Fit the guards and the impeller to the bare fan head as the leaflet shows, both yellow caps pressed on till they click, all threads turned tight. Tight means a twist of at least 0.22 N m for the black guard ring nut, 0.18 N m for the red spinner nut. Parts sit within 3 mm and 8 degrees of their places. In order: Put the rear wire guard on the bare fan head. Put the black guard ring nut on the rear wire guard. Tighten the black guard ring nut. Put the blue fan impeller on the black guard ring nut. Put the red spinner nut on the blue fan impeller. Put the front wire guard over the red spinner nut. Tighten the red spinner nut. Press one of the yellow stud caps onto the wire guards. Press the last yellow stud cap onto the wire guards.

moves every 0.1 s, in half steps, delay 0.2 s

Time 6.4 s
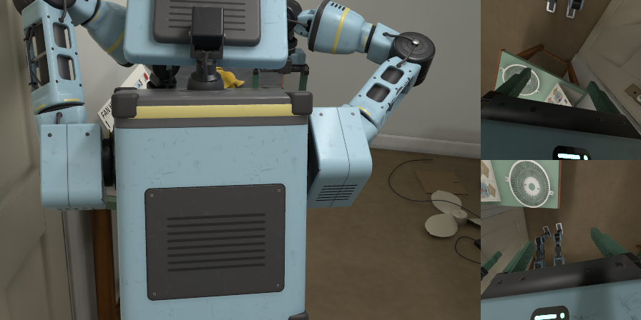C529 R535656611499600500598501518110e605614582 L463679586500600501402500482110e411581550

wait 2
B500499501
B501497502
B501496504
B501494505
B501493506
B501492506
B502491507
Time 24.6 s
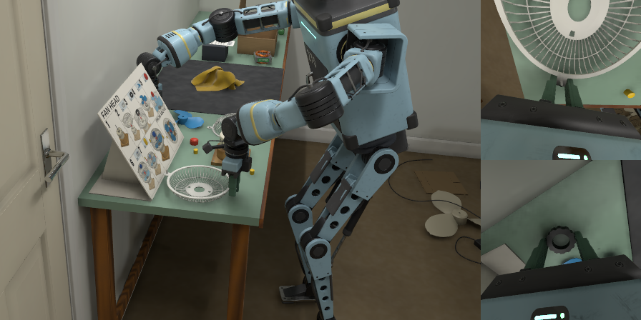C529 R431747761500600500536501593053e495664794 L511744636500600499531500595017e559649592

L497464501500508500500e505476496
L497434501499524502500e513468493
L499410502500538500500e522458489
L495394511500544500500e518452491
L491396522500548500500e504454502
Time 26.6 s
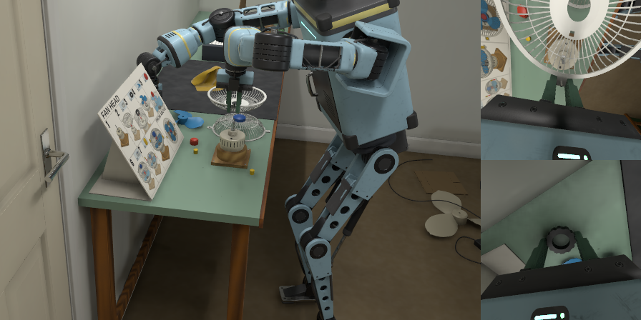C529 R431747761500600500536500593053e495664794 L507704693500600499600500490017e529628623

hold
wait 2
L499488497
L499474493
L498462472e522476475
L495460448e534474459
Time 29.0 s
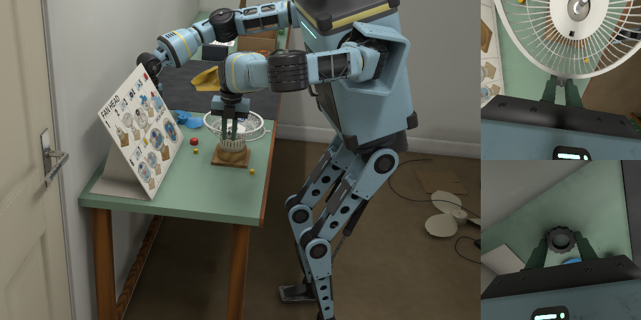C529 R431747761500600500535501593053e495664794 L505717671500600499599500490017e539636608

L500510500
L500510500502500501500
L500496500
hold
hold
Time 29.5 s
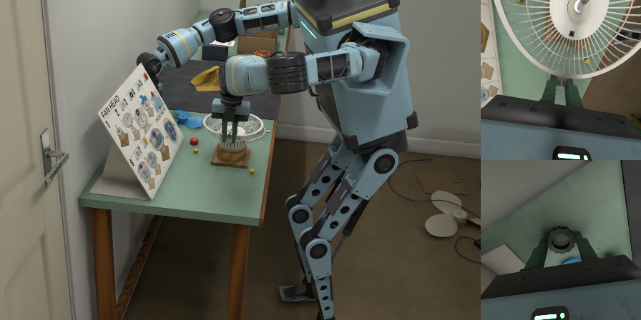C529 R431747761500600500536501593053e495664794 L505719671500600499600500491017e539637608

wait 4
L500500500
L498502499
hold
L500502500
L503502499
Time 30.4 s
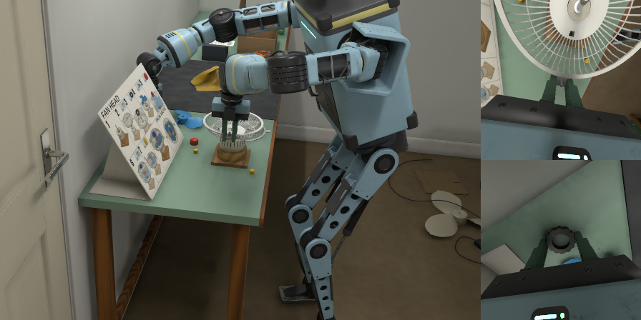C529 R431747761500600500536501593053e495664794 L505718671500600499600500491017e539637608

hold
hold
L502502501
hold
L503502504
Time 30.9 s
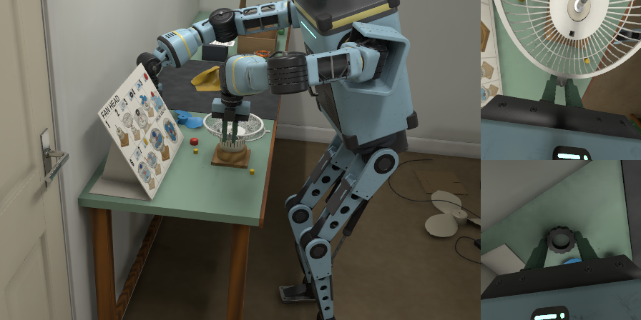C529 R431747761500600500535501593053e495664794 L505719670500600499600500491017e539637608

hold
L500502504
L498502504
hold
L496500503
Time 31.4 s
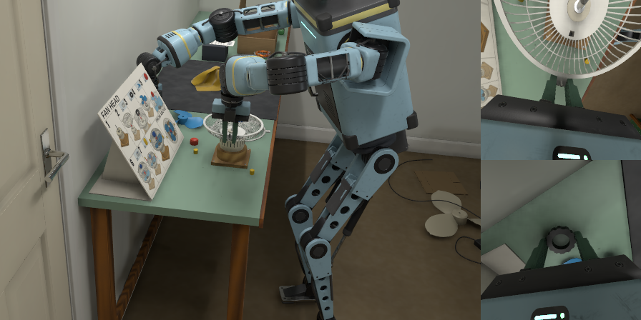C529 R431747761500600500535501593053e495664793 L505720671500600499600500491017e539637608

hold
L497500501
L498500499
L499500497
L499500497
hold
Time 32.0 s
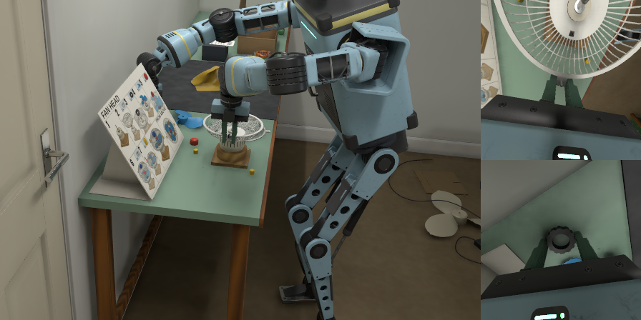C529 R431747761500600500536501593053e495664794 L505720671500600499600500490017e539638608

hold
hold
L500504500
L502510501
L502512501
L499508502500500500500
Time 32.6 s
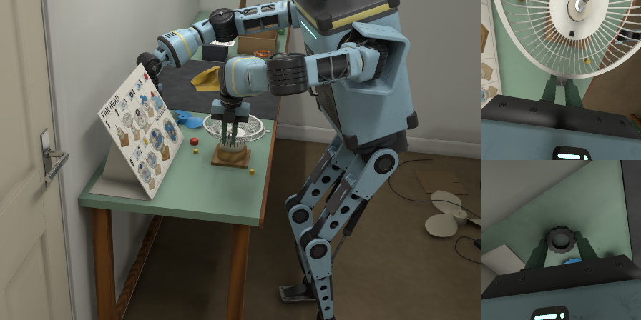C529 R431747761500600500536501593053e495664794 L505721671500600499600500491017e539638608

L500506500
L500500500500500500500
hold
hold
hold
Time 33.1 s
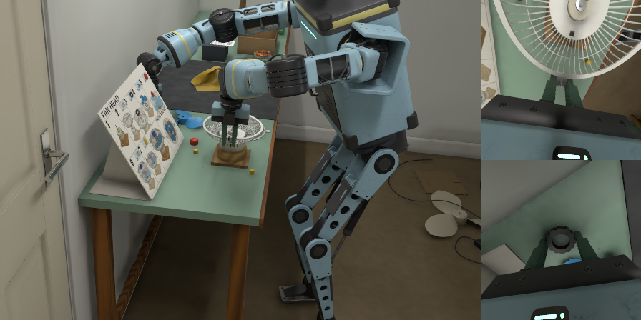C529 R431747761500600500535501593053e495664794 L505722671500600499600500491017e539639608

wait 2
R500486500500498500500 L500500500498500499514
R503468499500494500500
R513444493500480500500
R529428483500466500500 L500498500
R549424473500458500500 L500486500
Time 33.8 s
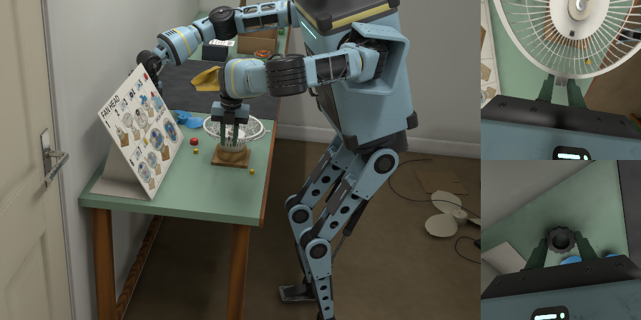C529 R431743761499600500534501594053e495661796 L505722671500600498600500491031e538639608

R569434466501456498500 L500472500499496502500
R581448460501454498500 L499458493499480502500
R585458456499454497500 L496450482500460500500
R588462455499454497500 L490450466502442501500
R589464453501454498500 L488454453502430501500e534476473
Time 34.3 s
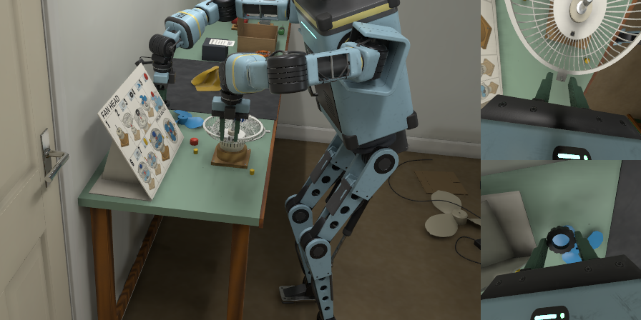C529 R446726753499600500496500600053e495648808 L505716670499600498600501497031e540636607

R590466451501454498500 L486458444500426500500e537476472
R588466450499454497500 L483462442500428500500e532484476
R585466447499454497500e496474482 L481468441500428500500e532488476
R581464442501454498500 L483470440500426500500
R577462436500454500500 L483476440500430500500
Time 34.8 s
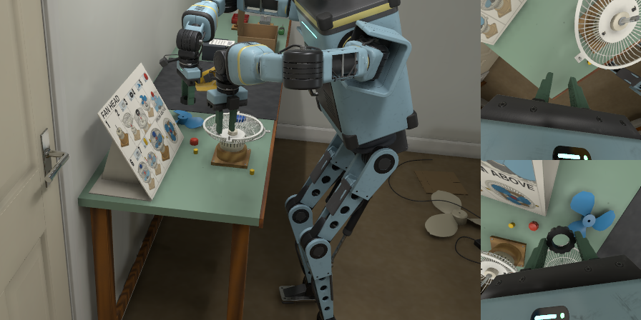C529 R470716741499600500455500589053e496641811 L501704658500600499583501556031e548630600

R576466431500454500500 L483486444500438500500
R568464427500454500500 L488496462499454502500
R564466423499454497500 L495506479499470502500
R561472419499454497500 L499510493500486500500
R558480417500456500500e501488415 L499504497
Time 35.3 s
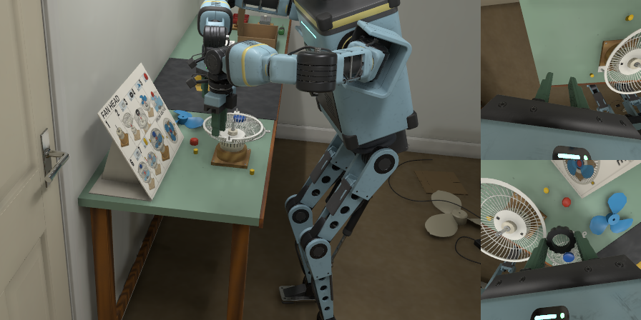C529 R491706724499600500421499562053e494635799 L497699643500600499537501593031e555629596

R552508419500456500500e504502412
R546538427500456500500
R533564452498458499500
R516574477498464499500
R505562494500476500500 L499500502
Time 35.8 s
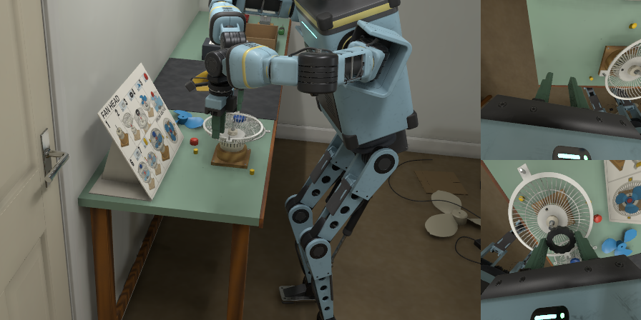C529 R506706702500600501403500523053e494635776 L497700642500600499531501595031e556630595

R503540499
R500520500499498502500
hold
hold
hold
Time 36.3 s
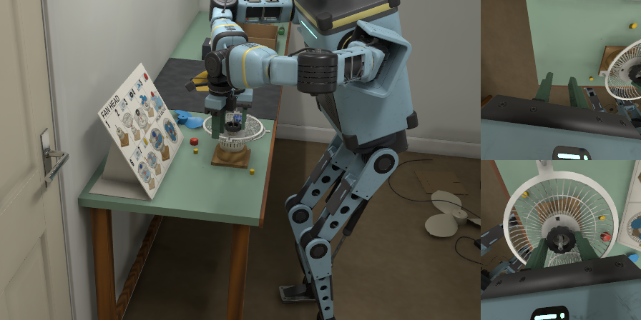C529 R508720699500600500400500505053e494644772 L497700642500600499531501595031e556630595

hold
R500500500
R500502500501500498500
R500506500
R501510498
R501510498
R502510501
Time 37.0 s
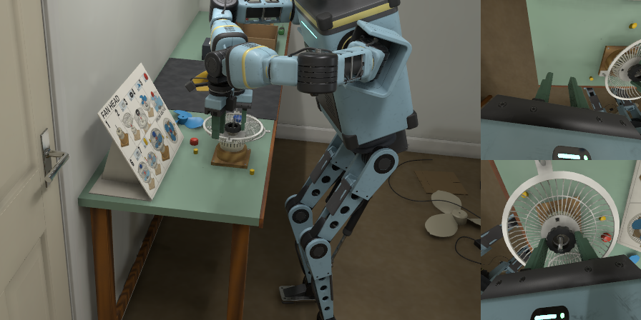C529 R508720699500600500400500505053e494644771 L497700642500600499531501595031e556630595

hold
R500500500
hold
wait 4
R499500502500542500500
R499500502500586500500
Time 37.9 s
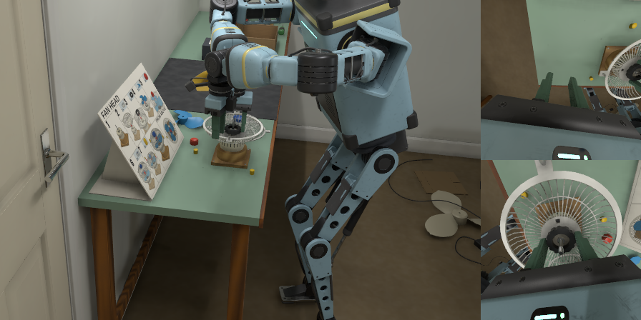C529 R508722699500600500400500505053e494645771 L497700642500600499531501595031e556630595

R499500502500604500500
R499500502500604500500
R500500500500604500500
R500500500500604500500e500498500
R500500500500604500500
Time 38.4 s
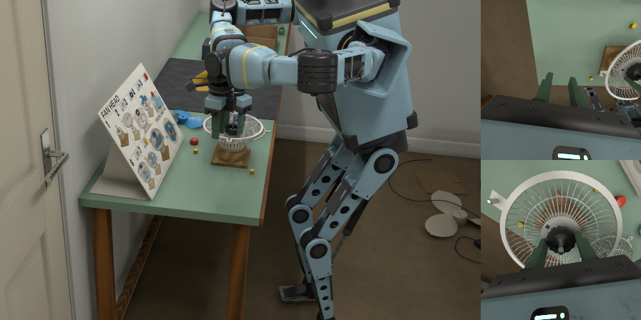C529 R508722699500600500434500575053e494646772 L497700642500600499531501595031e556630595

R502500501502604501500
R500500500502604501500
R500500500502604501500
R500500500502604501500
R500500500503604499500e501498498
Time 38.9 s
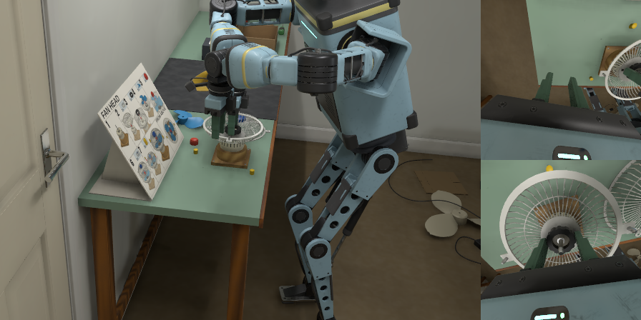C529 R508722699500600500525500597053e494647772 L497700642500600499531501595031e556630595

R500500500501606498500
R500500500503606499500
R500500500503604499500
R500500500500604500500
R500500500500604500500
